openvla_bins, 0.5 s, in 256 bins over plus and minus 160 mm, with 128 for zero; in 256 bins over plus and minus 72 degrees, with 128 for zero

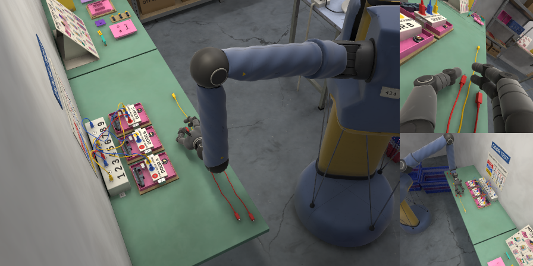R -65 -27 1733, -35 -38 86, 69 -72 -4, 20, tips 0 -22 177, 15 21 178, -15 20 178. Base. Camera 1375, -8 -62 -78

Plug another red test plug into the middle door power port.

133 135 140 128 127 127 17 128 133 127 128 124 127 128 123 126 128 128 128
